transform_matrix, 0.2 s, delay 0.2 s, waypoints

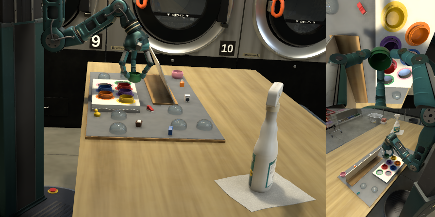R 352 122 123, 1 -1 -100, -99 -11 -1, 47, tips 0 -32 152, 26 15 152, -28 16 152. Base. Camera 1205 -1396 560, -41 86 -31, 89 45 8
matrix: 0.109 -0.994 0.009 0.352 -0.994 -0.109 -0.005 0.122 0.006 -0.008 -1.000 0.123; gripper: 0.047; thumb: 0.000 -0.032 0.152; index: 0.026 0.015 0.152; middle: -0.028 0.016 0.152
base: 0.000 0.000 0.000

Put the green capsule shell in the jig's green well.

matrix: 0.259 -0.966 0.001 0.284 -0.966 -0.259 0.000 0.189 0.000 -0.001 -1.000 0.113; gripper: 0.033; thumb: 0.000 -0.024 0.149; index: 0.016 0.009 0.148; middle: -0.019 0.011 0.148
base: 0.001 0.000 0.000
